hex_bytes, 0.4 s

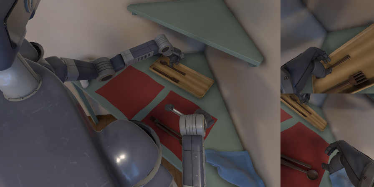R 198 684 321, 0 100 0, 66 0 75, 35, tips 14 22 125, 24 72 125, 6 71 126, -10 40 66, -21 40 59. L 166 730 743, 0 100 0, -66 0 -75, 20, tips 15 -29 124, 24 -64 125, 6 -64 125, -10 -40 66, -22 -39 60. Base. Camera 776, -4 81 59, 100 5 0

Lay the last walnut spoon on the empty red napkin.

800800800800800800A308008008008008008008008008008008008008008008008038098857FE7FD7E3CAB800800800800800800800800800800800800800800800800800800
